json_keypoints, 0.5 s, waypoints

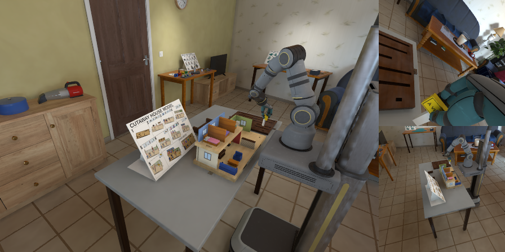R 277 -259 129, -1 0 -100, -69 -72 1, 3, tips 13 32 104, 20 49 105, 5 48 106. Base. Camera 33 958 637, 51 -73 -46, -81 -58 2
{"arm": {"points": [278.1, -258.8, 249.5, 285.4, -251.0, 129.4, 269.3, -267.9, 129.6], "thumb": [12.7, 32.3, 104.5], "index": [19.9, 48.8, 105.1], "middle": [4.8, 47.6, 105.5]}, "base": [0.0, 0.0, 0.000]}

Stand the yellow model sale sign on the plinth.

{"arm": {"points": [274.7, -203.4, 229.1, 280.6, -200.7, 108.9, 260.7, -202.8, 109.5], "thumb": [13.7, 44.3, 100.5], "index": [18.9, 42.8, 103.1], "middle": [5.3, 41.8, 102.7]}, "base": [0.2, 0.6, 0.000]}
